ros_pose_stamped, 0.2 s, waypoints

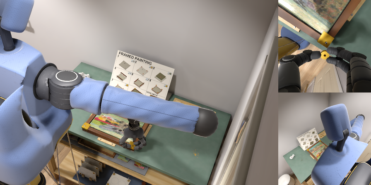R 350 -427 69, 0 0 -100, 51 -86 0, 14, tips 0 -21 159, 15 15 160, -15 15 160. Base. Camera -646 -861 1571, 66 28 -70, 43 -90 5
pose: {position: {x: 0.3498, y: -0.4268, z: 0.0695}, orientation: {x: 0.964, y: 0.265, z: -0.003, w: 0.000}}
gripper: {position: 0.0139}
thumb: {thumb_x: 0.0000, thumb_y: -0.0214, thumb_z: 0.1585}
index: {index_x: 0.0152, index_y: 0.0146, index_z: 0.1603}
middle: {middle_x: -0.0152, middle_y: 0.0155, middle_z: 0.1601}
base: {forward: 0.0000, left: 0.0000, turn_left: 0.000}

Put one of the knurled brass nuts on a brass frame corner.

pose: {position: {x: 0.3691, y: -0.4200, z: 0.0629}, orientation: {x: 0.964, y: 0.265, z: -0.002, w: 0.000}}
gripper: {position: 0.0000}
thumb: {thumb_x: 0.0000, thumb_y: -0.0174, thumb_z: 0.1565}
index: {index_x: 0.0152, index_y: 0.0133, index_z: 0.1598}
middle: {middle_x: -0.0152, middle_y: 0.0116, middle_z: 0.1582}
